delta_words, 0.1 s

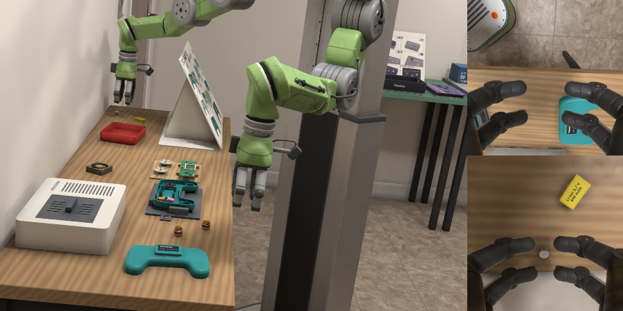R -318 535 2157, -3 100 0, 0 0 -100, 17, tips 18 -17 130, 18 16 130, -18 17 130, -18 -17 131. L 73 475 1198, -7 100 0, 2 0 -100, 38, tips 18 27 131, 18 -27 130, -18 -27 130, -18 27 130. Base. Camera 1380, 3 30 95, 99 -11 0

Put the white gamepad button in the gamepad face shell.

R left 3 down 10 away 1 close 1t500500500i500500500m500500500r500500499 L right 0 open 1t500500500i500500500m500500500r500500500 B500500500
